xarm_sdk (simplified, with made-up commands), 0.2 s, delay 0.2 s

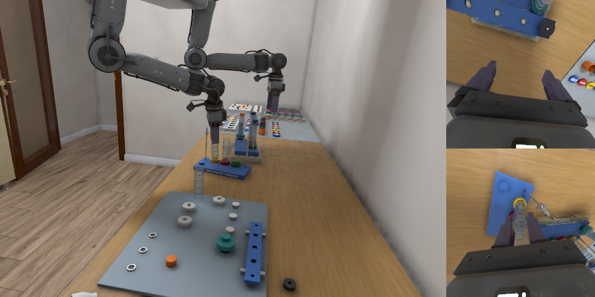R 174 60 125, -1 20 -98, -54 82 17, 29. L 310 386 222, 0 0 -100, -42 91 0, 94. Base. Camera 611 -888 428, -37 88 -31, 91 41 6
right.set_servo_cartesian([173.6, 59.7, 125.2, 170.1, 6.0, -147.6])
right.set_gripper_position(261)
left.set_servo_cartesian([309.7, 385.6, 221.9, 179.8, 0.0, -155.0])
left.set_gripper_position(850)
base.move(0.0, 0.0, 0.0)

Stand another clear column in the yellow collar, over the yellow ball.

right.set_servo_cartesian([173.6, 62.5, 122.7, 173.2, 4.0, -147.3])
right.set_gripper_position(219)
left.set_servo_cartesian([309.5, 385.6, 221.9, 179.8, 0.0, -155.0])
base.move(0.1, 0.0, 0.0)
